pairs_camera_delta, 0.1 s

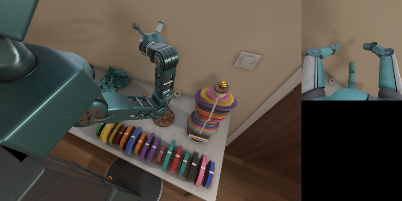R 28 -294 655, 20 -68 71, 96 1 -27, 67, tips 0 -42 152, 36 21 153, -36 21 153. Base. Camera 1692, -6 -57 -82

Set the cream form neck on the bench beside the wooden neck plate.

position x=+0 y=+0 z=-2 rotation rx=+0.1 ry=+0.0 rz=+0.0 grip=+1 thumb thumb_x=+0 thumb_y=-1 thumb_z=+1 index index_x=+0 index_y=+1 index_z=+0 middle middle_x=+0 middle_y=+1 middle_z=+0 | base forward=+6 left=+0 turn_left=+3.2
